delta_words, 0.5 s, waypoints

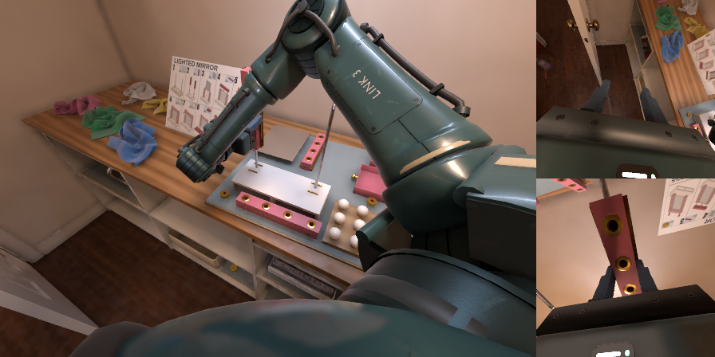R -46 270 507, 47 -1 88, -88 0 47, 36. L -470 119 115, -45 71 54, 77 0 64, 54. Base. Head -35 44. Camera 511, 0 70 72, 100 0 0

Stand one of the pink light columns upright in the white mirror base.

R down 86 away 1 tipaway 0 close 36 L right 0 B500500500
